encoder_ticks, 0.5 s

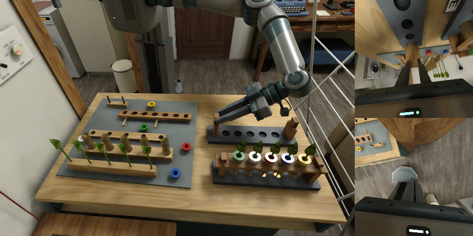R joints 127 38 -85 127 130 -93 92, 373 -141 1260, 0 0 -100, 0 -100 0, 2. L joints 92 82 -118 56 160 -84 -113, 496 645 983, 29 -77 -58, 94 35 1, 25. Torso joints 747. Base. Camera 998 744 1485, -62 -33 -71, -43 90 -5
3489,2482,1079,3498,3523,984,3094,2,3094,2983,704,2689,3868,1091,764,25,747,0,0,2048

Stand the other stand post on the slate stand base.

3489,2482,1079,3498,3523,984,3094,6,3080,2978,702,2682,3878,1093,752,0,747,0,0,2048
